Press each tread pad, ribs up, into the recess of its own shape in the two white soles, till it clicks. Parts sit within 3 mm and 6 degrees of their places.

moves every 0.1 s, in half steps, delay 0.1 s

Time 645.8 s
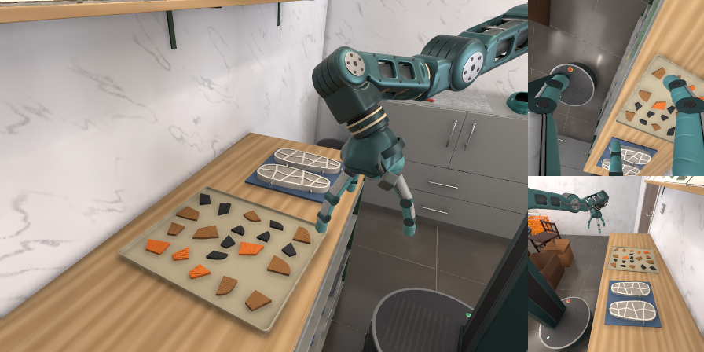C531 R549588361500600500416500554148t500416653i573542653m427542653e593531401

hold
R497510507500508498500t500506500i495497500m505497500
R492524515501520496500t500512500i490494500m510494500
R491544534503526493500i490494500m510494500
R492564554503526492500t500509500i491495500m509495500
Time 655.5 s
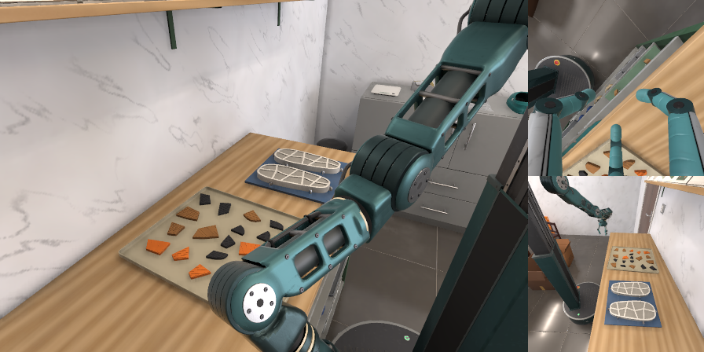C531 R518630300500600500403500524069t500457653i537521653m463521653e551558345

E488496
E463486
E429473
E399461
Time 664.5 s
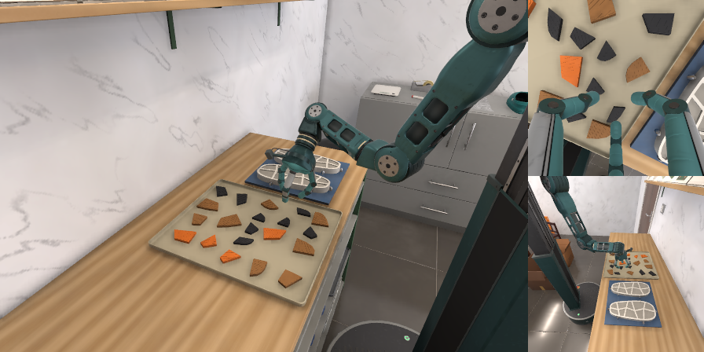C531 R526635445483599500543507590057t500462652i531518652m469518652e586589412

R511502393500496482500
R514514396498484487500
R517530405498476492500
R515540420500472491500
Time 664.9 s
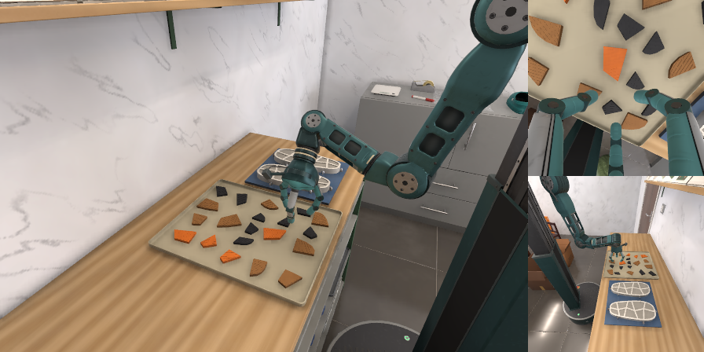C531 R529636422495600500538502593062t500461653i534520652m466520653e590592401

R513536438501476493500
R509526458500482496500
R507516477499488498500
R504508489
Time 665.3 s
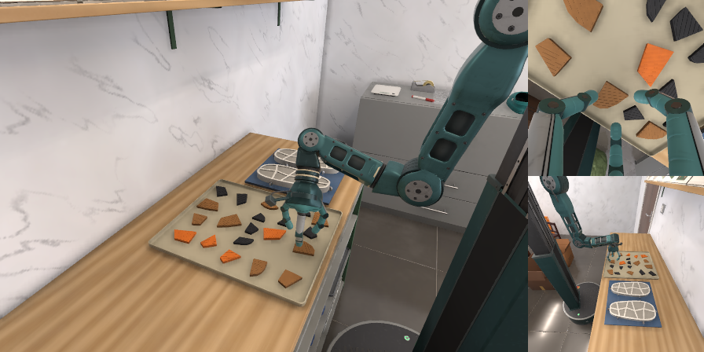C531 R532643410500600501523499597062t500461653i534520652m466520653e593593396

hold
hold
hold
R503518496500498500500
R505534493500496500500
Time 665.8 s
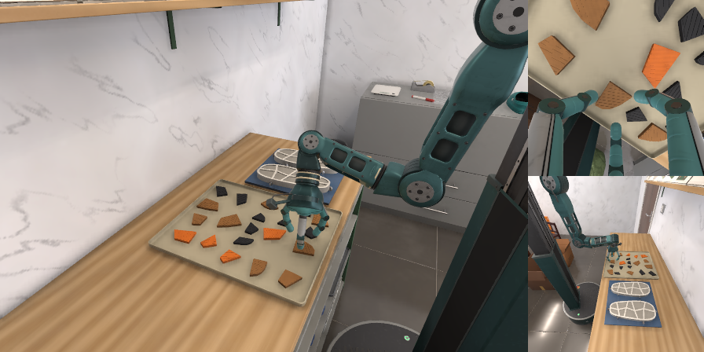C531 R532644409500600500522500598062t500461653i534520652m466520653e594593395

R505536493
R501530497
R500524500
R500516500
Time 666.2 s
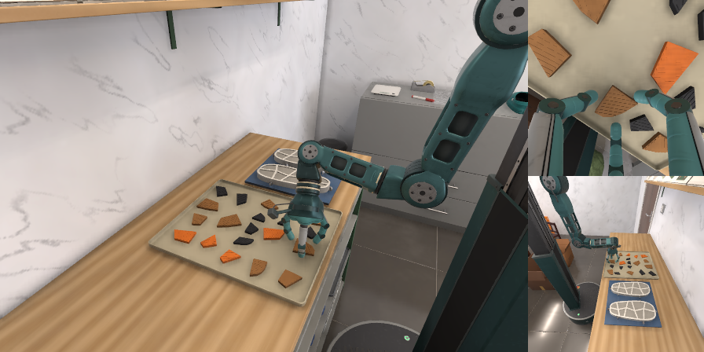C531 R533651408500600500520500598062t500461653i534520652m466520653e595593395

R500510500
hold
Rt500505500i496498500m504498500
hold
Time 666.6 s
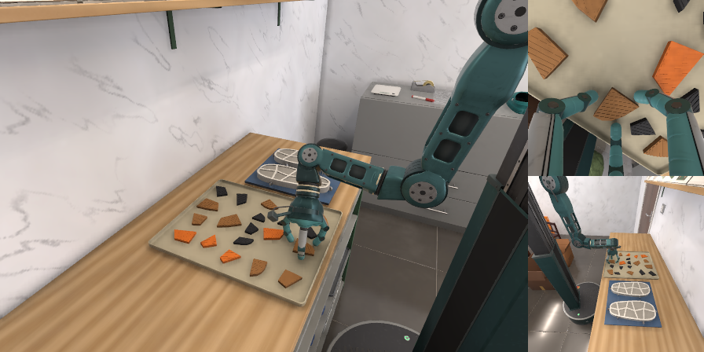C531 R533652408500600500520500598062t500461653i534520652m466520652e595593395

hold
Rt500505500i496498500m504498500
Rt500505500i496498500m504498500
Rt500505500i496498500
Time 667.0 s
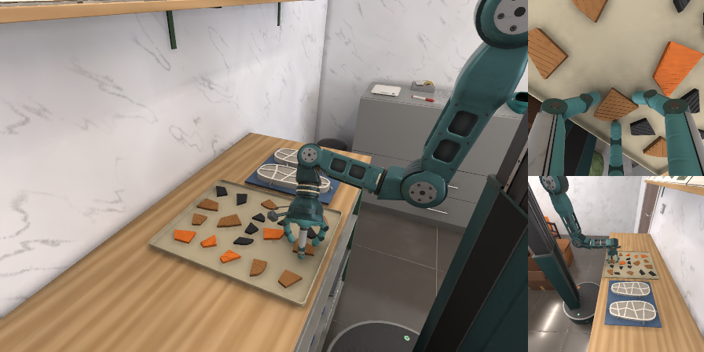C531 R533652408500600500520500598056t500464653i531518652m467519652e594593395

Rt500506500i496498500m504498500
R500508500500500500500i496498500m504498500
Rt500506499
R501508502t500506499i496498500m504498500
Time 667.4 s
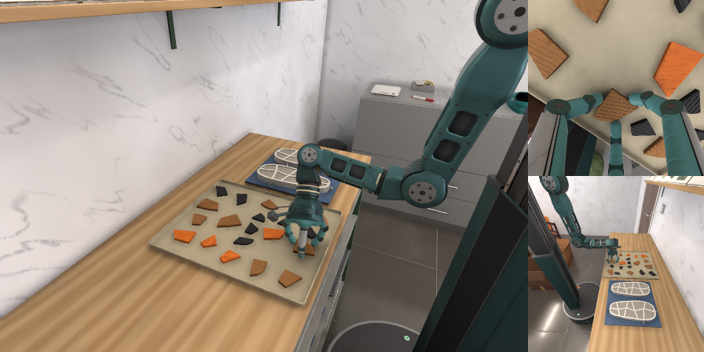C531 R533652408500600499520501598048t500469653i527516652m470517652e594593395

Rt500505500
Rt500499500i497498500m499500500
Rt500502499i497498499m503498499
Rt500506498i493496498m508496498
Rt500508497i491495497m510494497
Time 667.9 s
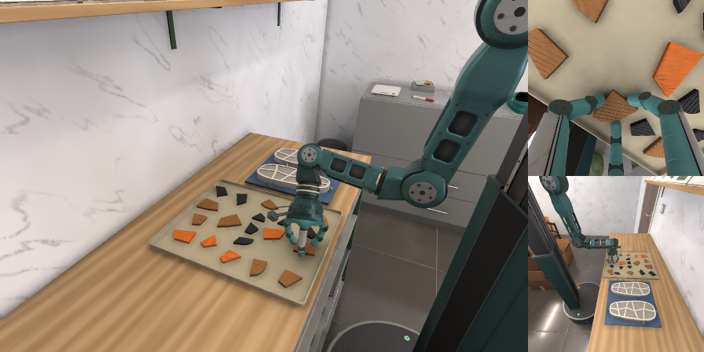C531 R533653408500600500520500598043t500472652i524514652m471517652e595593395

hold
hold
Rt500507498
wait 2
R500488500
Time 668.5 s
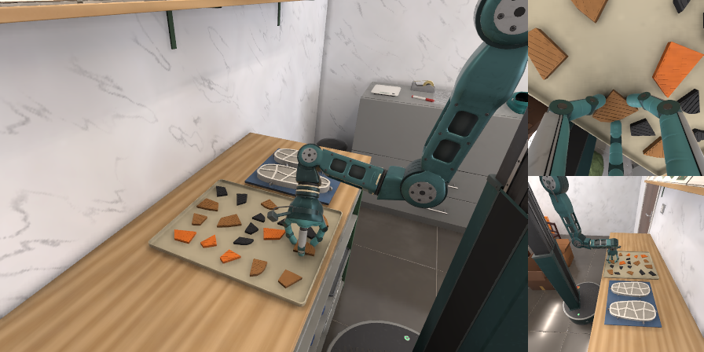C531 R533653408500600500520500598041t500473652i524514652m472516651e595593395

R499470503500500500500
R492462515503498507500
R487460533509496514500
R480452552515492522500
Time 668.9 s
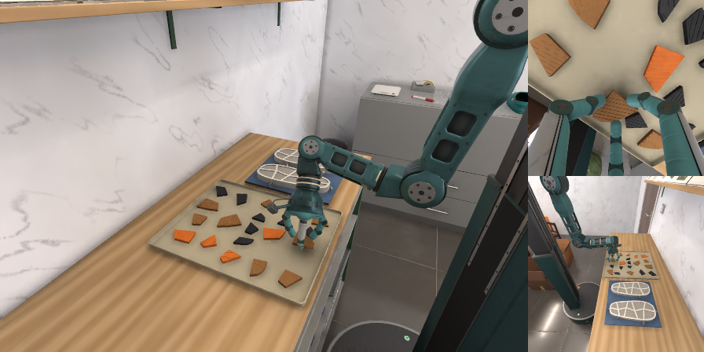C531 R532647411496600502519499598041t500473652i524514652m472516652e595593395

R473444568522488532500
R471444578528480535500
R470448581535472536500
R471458578540462532500
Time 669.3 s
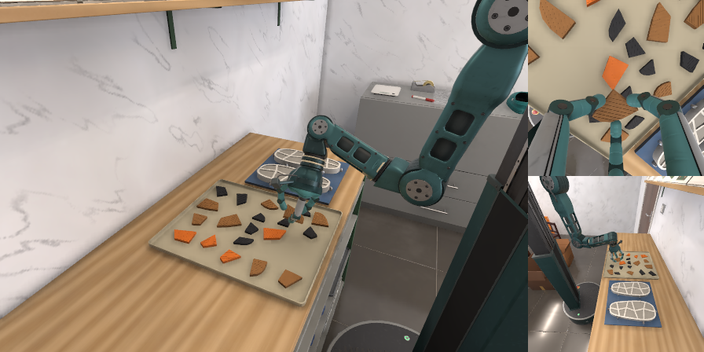C531 R525635426472594517508485598041t500473652i524514652m472516652e595593396

R476470574543456526500
R478478570544450519500
R480482565544448512500
R481486562543444506500
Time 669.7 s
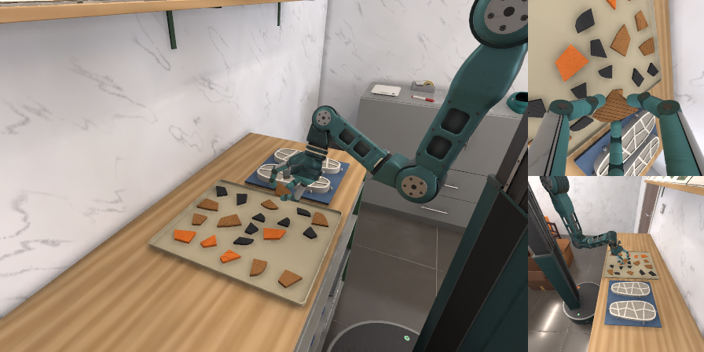C531 R519628443447579530481454587041t500473652i524514652m472516652e594593398

R483488561543442502500
R485488561542440495500
R486486558540440492500
R487486557536438487500
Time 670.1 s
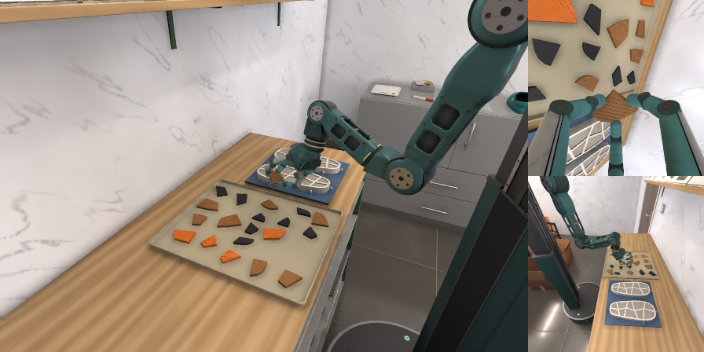C531 R516625456434570527449432553041t500473652i524514652m472516652e590592404

R487486557533438482500m508494498
R487486557532436478500m508494498
R488486554528436475500m508494498
R488484554525434473500m508493497
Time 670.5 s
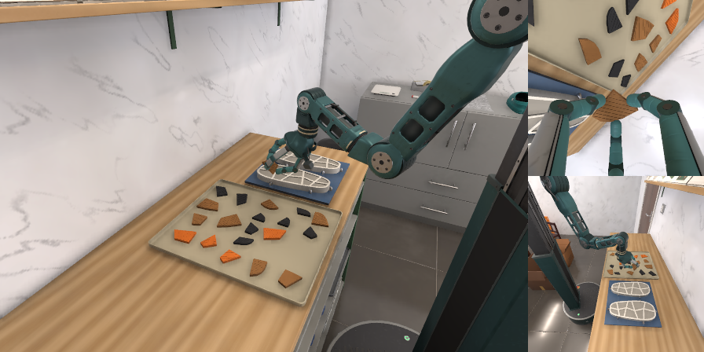C531 R513622468434574513426433506041t500473652i523514652m472516652e582587414

R490482554524432471500m508493497
R491480555521432470500m508493497
R492480553520432468500m508493497
R492480553520430468500m508493497
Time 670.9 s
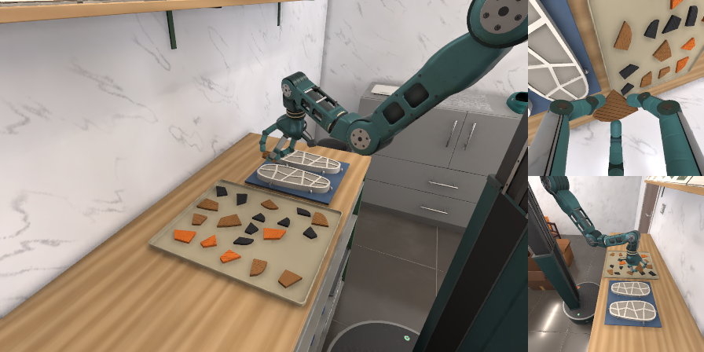C531 R511619480450586496423453456041t500473652i524514652m472516652e571578426

R493480550518430467500m508493497
R492480548518430467500m508493497
R493480546518432467500m508493497
R494482543516436468500m508493497
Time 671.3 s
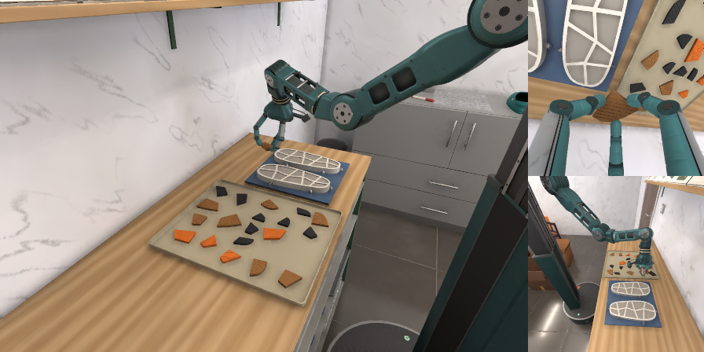C531 R511615491478597488449478417041t500473652i524514652m472516652e561566435

R494482538512442470500m508493497
R496486529509454478500m508493497
R496490520507466483500m508493497
R499496512505480491500m508493497
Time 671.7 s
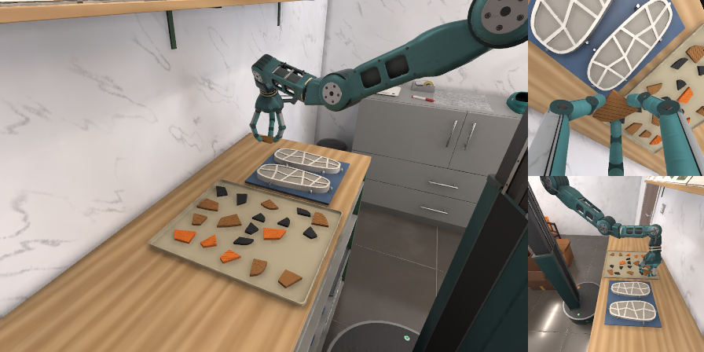C531 R510612499502600491483492402041t500473652i524514652m472516652e554555440

R500498504503492496500m508493497
Rm508493497
Rm508493497
Rm508493497
Rm508493497
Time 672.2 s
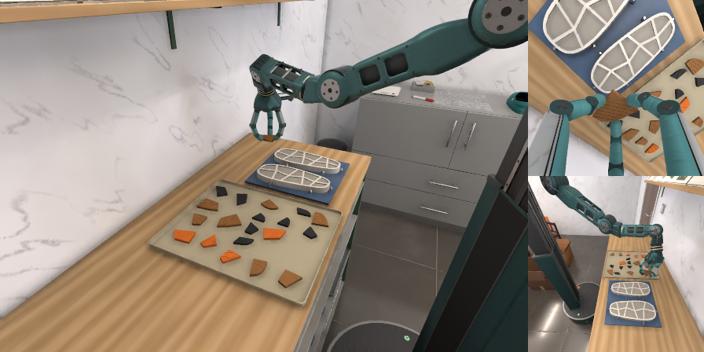C531 R511611500506600493489494401041t500473652i524514652m472516652e552553440

Rm508493497
R500508500m508492497e500508500
R500520500i493496497m508492497e500520500
R500534500m508492497e500534500
R498546501m508492497e500540500
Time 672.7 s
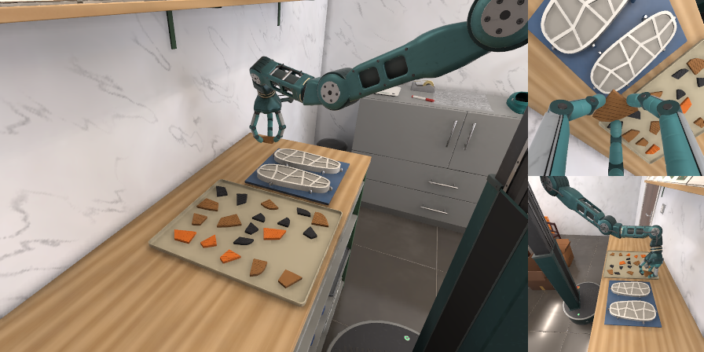C531 R511613500506600493489494401041t500473652i524514652m472516652e553555440

R500552500m508492497e500544500
R500550500m508492497e500542500
R500544500m508492497e500542500
R500540500m508492497e500544500
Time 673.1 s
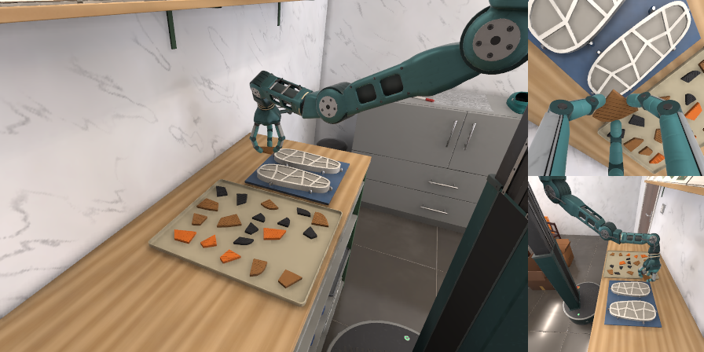C531 R510624500506600493489494401041t500473652i524514652m472516652e552564440

R500542500m508492497e500544500
R500542500m508492497e500544500
R500542500m508492497e500544500
R500542500m509492497e500544500
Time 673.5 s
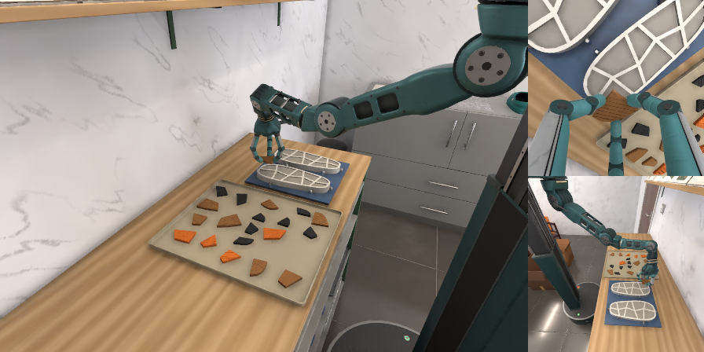C531 R510634500506600493489494401041t500473652i524514652m472516652e552574440

R499536498m509492497e500544500
R500522500m508492497e500536500
R500508500m508492496
Rm508492496
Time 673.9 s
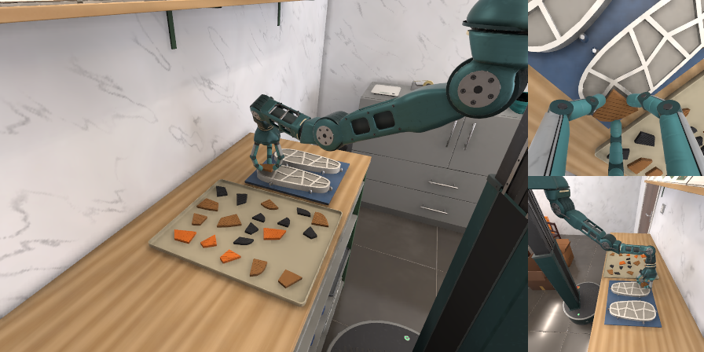C531 R510641500506600493489494401041t500473652i524514652m472516652e552583440

Rm508492496
Rm508492497
Rm508492497
R501504497t500505499i496498499m506494498
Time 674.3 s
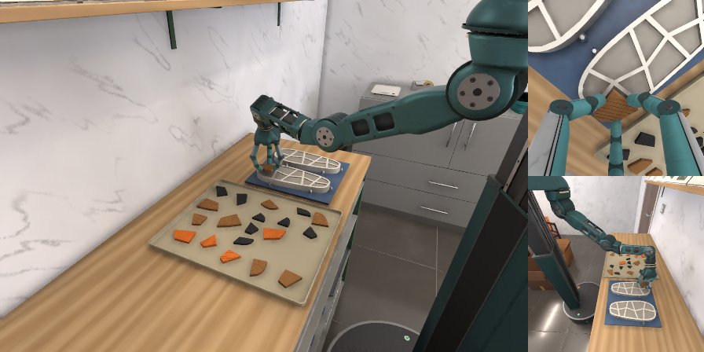C531 R510641500506600493489494401041t500473652i524514652m472516652e552583440

R501510493504500503500t500503499i498499499m504495498
R499512489506500504500t500502499i499499500m503496499
R500510491t500502499i499500500m502497499
R500506496m501498500
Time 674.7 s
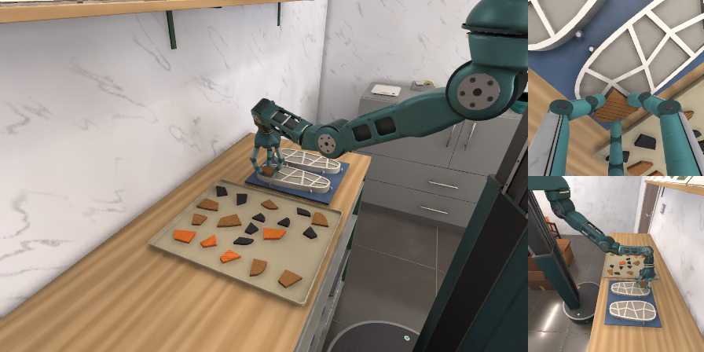C531 R510643498504600496489497401042t500472652i525514652m472516652e554587438

R502508499t500501500i499500500m501498500
R500510500500498500500m501498500
R499508503m501498500
R497502504
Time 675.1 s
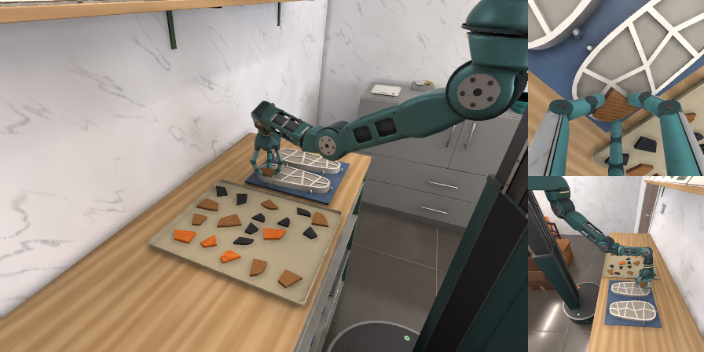C531 R510645498504600496490497401043t500472652i525514652m471517652e554588437

R499500503
Ri500500499m501499500
Rt500501500i500500499m500499500
Rt500499500i501500500m499500500
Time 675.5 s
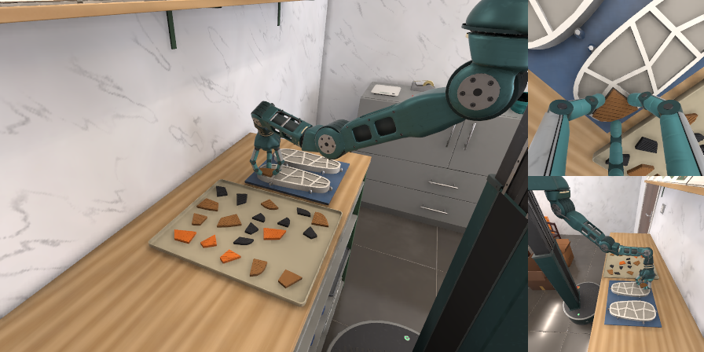C531 R510645499504600496490497401043t500472652i525514652m471517653e554587438

Rt500498500i502501501m499501500
Rt500497500i503502501m498501500
Rt500497500m497502500
Rt500496500i503502500m499501500
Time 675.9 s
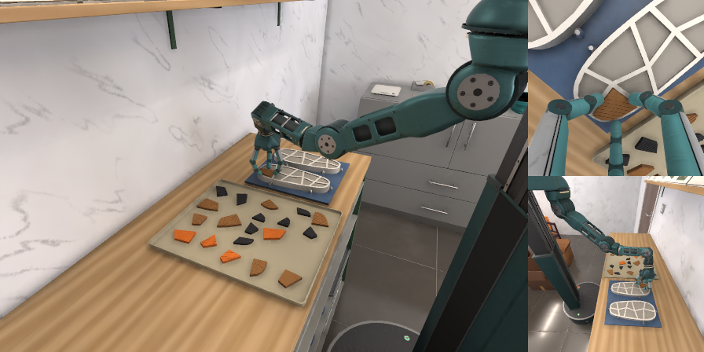C531 R510645499504600496490497401048t500470653i527515653m470518653e554587438

Ri502501500m501499500
hold
hold
R500490500
R502480499502500499500
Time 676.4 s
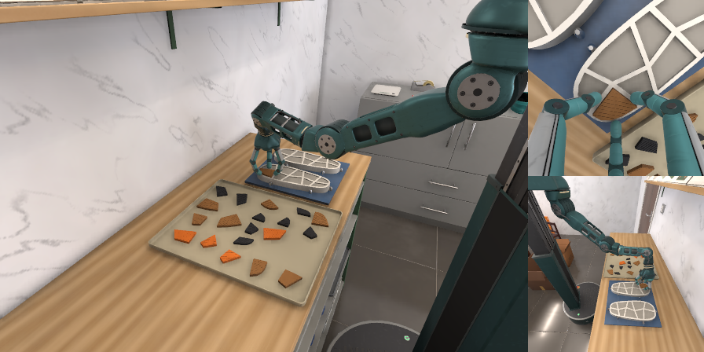C531 R510645499504600496490497401051t500466653i529517653m470517653e554587438

R511482504506500495500
R519492511510500489500
R522496514513500485500
R521498512513498485500
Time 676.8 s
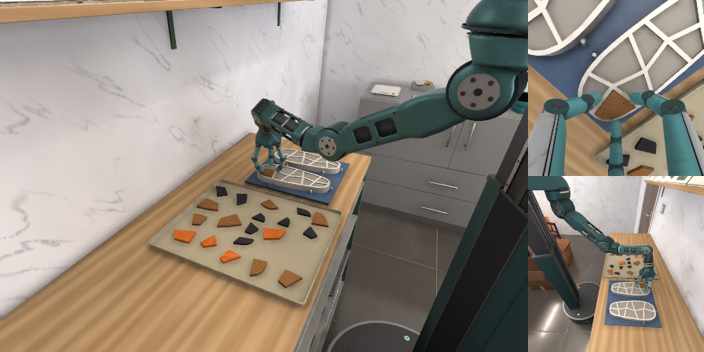C531 R512642500508600501490501401051t500466653i529517653m470517653e554588437

R514504506
R505512502
R497522499
R496532497
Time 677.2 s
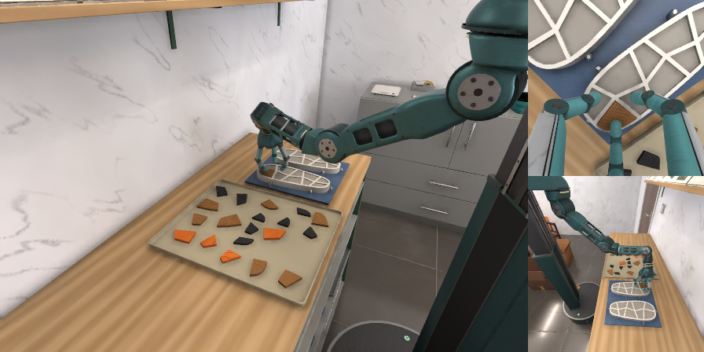C531 R515642502515599506491508401051t500466653i529517653m471517652e554589436

R496538497
R499540498
R504536500m493504505
Rm490506507
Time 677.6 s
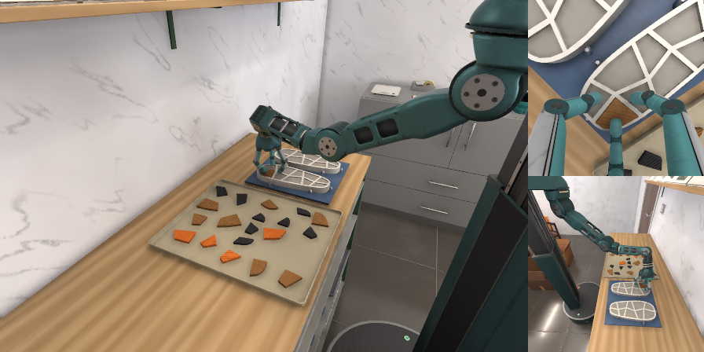C531 R513644501513599507491508401045t500466653i529517653m478513647e553588436

Rm487507508
R510530502499502494500m485508509
Rm484509509
R508532503m482510509
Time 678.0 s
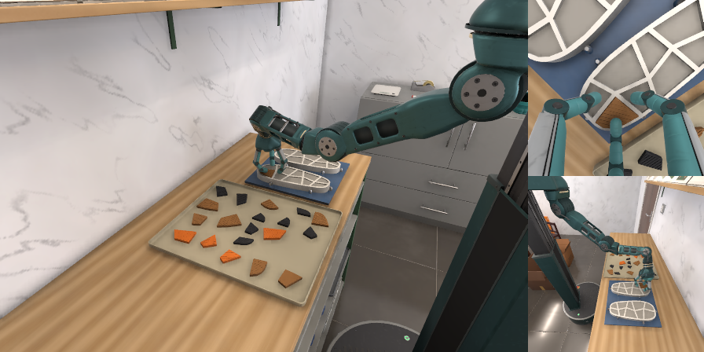C531 R513644501513599507491508401045t500466653i529517653m478513648e553588436

Rm481511509
Rm479512509
R507530501m478513509
R503504501
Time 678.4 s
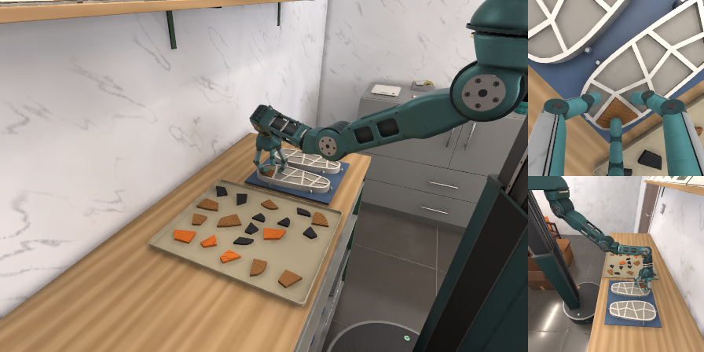C531 R514644501513599507491508401046t500466653i529517653m477513649e553587436

R498480496t500501500i499499500m488507506
R490474485499500498500
R491476471498498501500m499500499
R495472453494494505500m506496497
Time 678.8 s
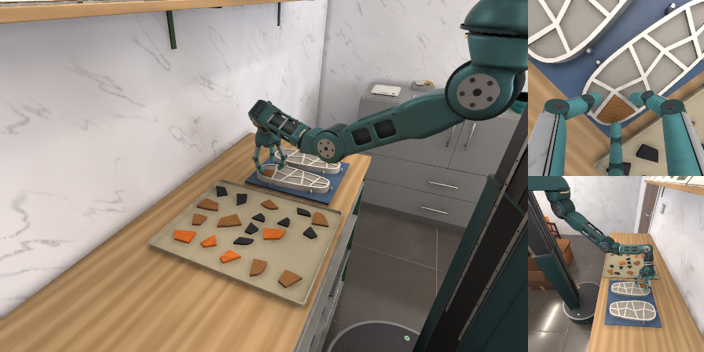C531 R513640500514599506491507401055t500467653i528516653m464521656e553589435

R495470440491488509500m507496497
R495480429489476510500
R492492419488462508500
R492504410492450506500
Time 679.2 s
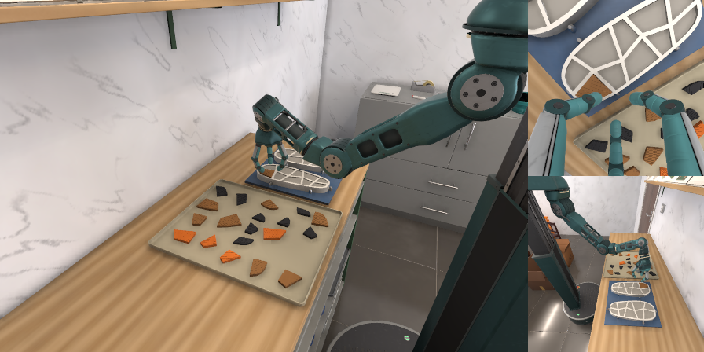C531 R512634486507600501505500400049t500467653i528516653m471517653e556596429

R493512406495444504500
R496526409498446505500
R499538419498450505500
R499540438498460505500
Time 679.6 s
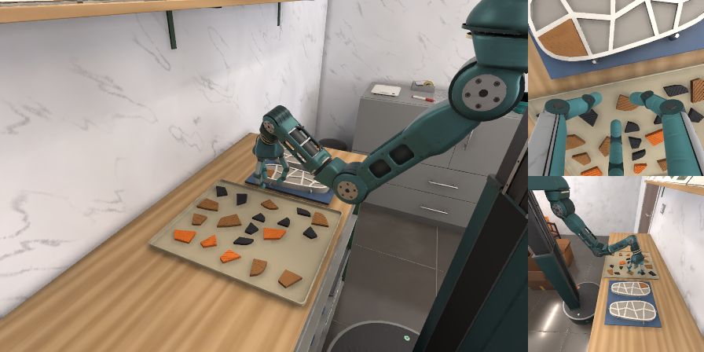C531 R510638466503600501543499410049t500467653i528516653m471517653e564608418

R500532458498472505500
R499520476499484503500
R499510489
R499504498498498501500
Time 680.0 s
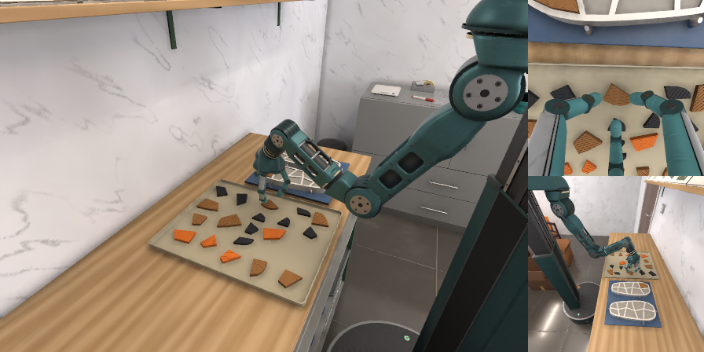C531 R510644458500600501559500420049t500467653i528516653m471517653e571614411

hold
hold
hold
R500514500
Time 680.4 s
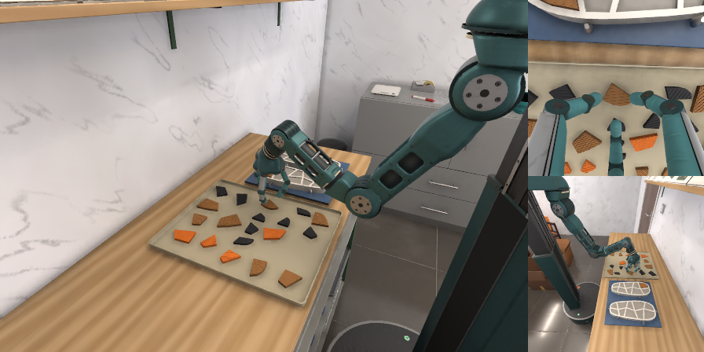C531 R510644458500600500560500420049t500467653i528516653m471517653e571614411

R500530500501500502500
R500534500
R500530500
R501524502
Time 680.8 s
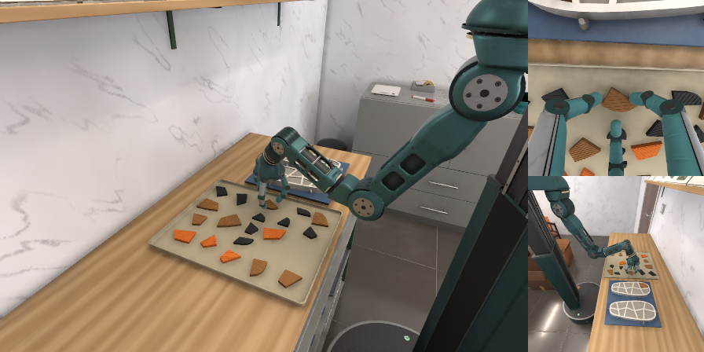C531 R510650458499600500560500420049t500467653i528516653m471517653e573615410

R500518500
R500510500
Rm501500500
hold
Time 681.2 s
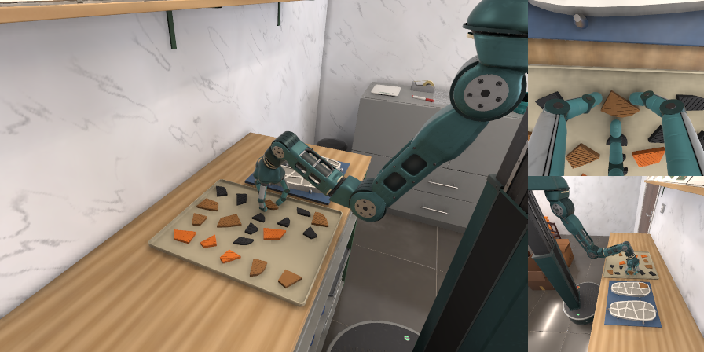C531 R510652458499600500560501420049t500467653i528516652m471516653e573616410

Rt500503500i498499500m503498500
Rt500505500i496498500m505497500
Rt500505500
Rt500505500i496498500m505497500
Rt500505500i496498500m505497500
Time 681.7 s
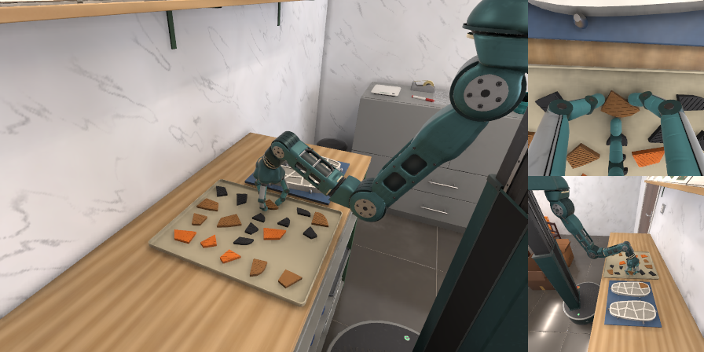C531 R510652458499600500560500420041t500472653i525515652m475514653e573616410

Rt500505500i496498500
Rt500505500i496498500m504497500
Rt500502499i499499499m502499499
Rt500504498i495497498m506496497
Rt500508496i490495496m511494495
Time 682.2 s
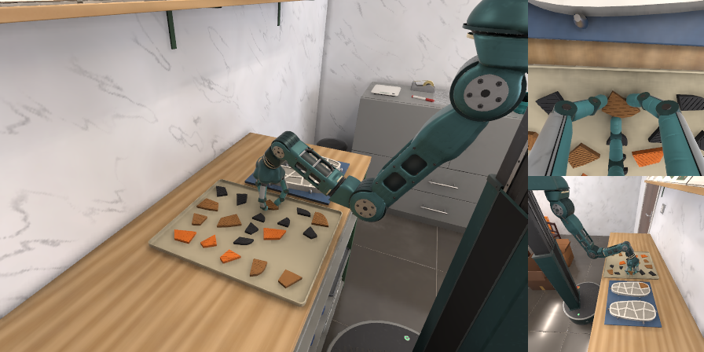C531 R510652458499600500560501420035t500476653i523514652m477513653e573616410

R502506499
hold
hold
R500486500
R501470502499502498500
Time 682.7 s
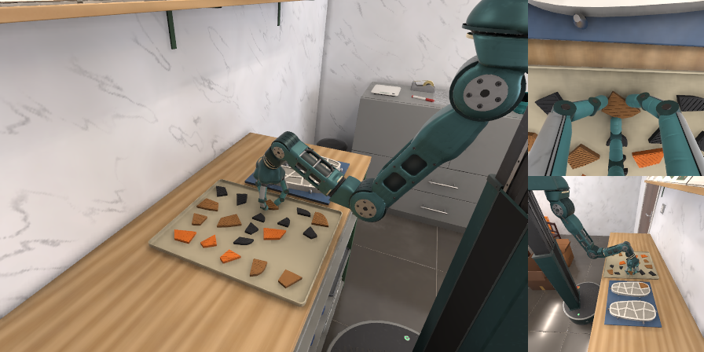C531 R510652458499600500560500420033t500477652i522513652m478512652e574616410

R499464512498516501500
R499468525495532503500
R501464539491550504500
R500458551487568506500
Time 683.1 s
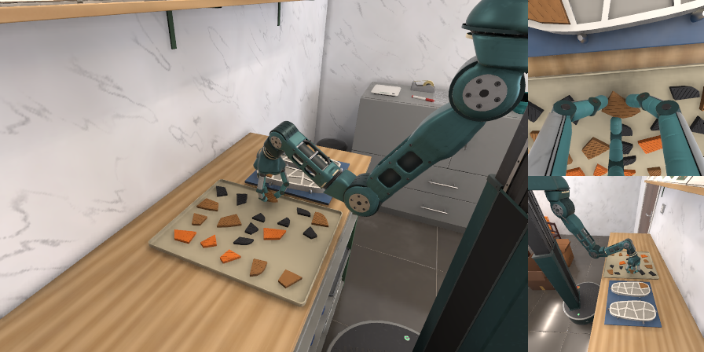C531 R510645462498600497546499411033t500477652i523513652m478512652e570614412

R501456557488578508500
R502460559489582510500
R504468558489582510500
R506474559490584511500
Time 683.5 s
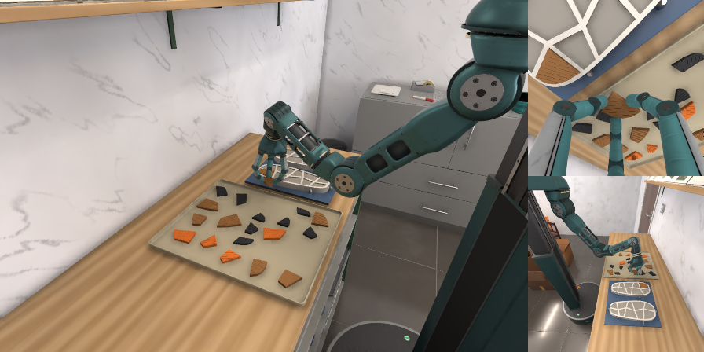C531 R510636474488599492489491401033t500477652i523513652m478512652e563606422

R508482558491584513500
R507488556493582512500
R505494557493582512500
R505498557495582513500
